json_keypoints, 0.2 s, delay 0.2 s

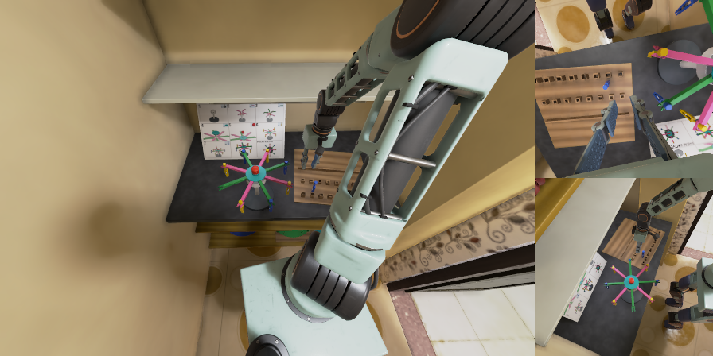R 439 -159 194, 7 2 -100, 13 99 2, 30. Camera -8 118 753, 59 -13 -80, -22 -98 0
{"arm": {"points": [431.2, -160.4, 313.7, 436.1, -183.2, 193.4, 442.5, -133.9, 194.6]}}

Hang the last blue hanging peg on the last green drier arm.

{"arm": {"points": [412.9, -201.8, 266.6, 408.7, -226.5, 146.6, 418.2, -177.7, 146.5]}}
